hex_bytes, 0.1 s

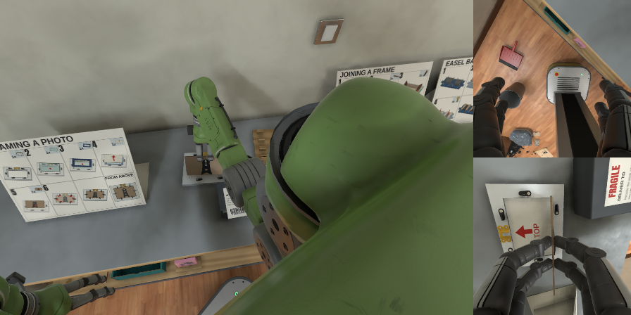R -113 680 483, -4 98 -21, 8 -20 -98, 0, tips 18 -6 147, 18 8 147, -18 8 146, -18 -5 146. L -352 599 4, 0 100 0, 67 0 75, 126, tips 18 74 147, 18 -74 147, -18 -74 147, -18 74 147. Base. Head -48 55. Camera 804, 0 82 57, 100 0 0

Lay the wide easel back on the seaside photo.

7FF7F98107EE80C804FFF800800800800800800800800800800800800800800800800800800000800800800800800800800800800800800800800800800800800
